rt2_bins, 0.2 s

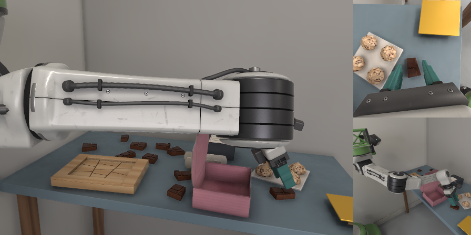R 799 -493 57, 12 -48 -87, -97 -25 0, 51. Camera 65 -319 402, 95 17 -26, 18 -98 3

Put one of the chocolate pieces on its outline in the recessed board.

0 128 127 124 128 128 128 116
